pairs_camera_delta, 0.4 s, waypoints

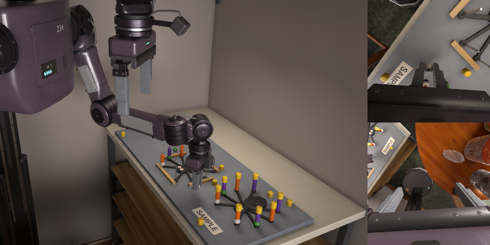R -93 -48 710, -4 91 41, -24 39 -89, 110. L 44 204 1216, -3 91 41, 41 -36 84, 16. Base. Camera 745, 4 -91 -40

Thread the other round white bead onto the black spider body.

R: position x=+0 y=-1 z=+1 rotation rx=-0.1 ry=+0.0 rz=+0.0 | L: position x=-45 y=-57 z=+47 rotation rx=-0.5 ry=+9.9 rz=+4.9 grip=-16 | base forward=+0 left=+0 turn_left=+0.0
